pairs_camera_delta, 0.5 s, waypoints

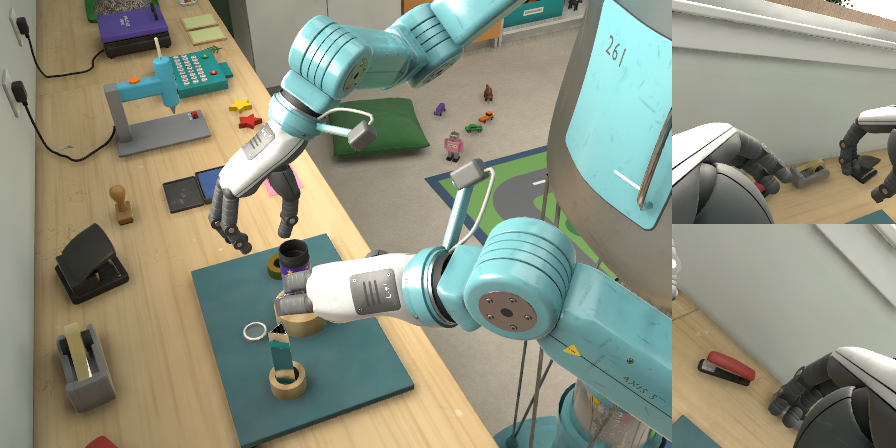R -87 12 757, 6 78 62, -94 26 -23, 34, tips 15 22 124, 24 71 125, 6 72 125. L -2 56 635, -16 5 99, 96 -21 17, 60, tips 15 -10 125, 21 -85 126, 4 -85 125. Base. Camera 1536, -6 -78 -62

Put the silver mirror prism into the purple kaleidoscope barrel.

R: position x=+8 y=+98 z=+77 rotation rx=-0.2 ry=+0.0 rz=-0.1 grip=-1 thumb thumb_x=+0 thumb_y=+0 thumb_z=+0 index index_x=+0 index_y=-1 index_z=+0 | L: position x=+7 y=+94 z=+75 grip=+1 thumb thumb_x=+0 thumb_y=+0 thumb_z=+0 index index_x=+0 index_y=+0 index_z=+0 middle middle_x=+0 middle_y=+0 middle_z=+0 | base forward=+0 left=+0 turn_left=+0.0
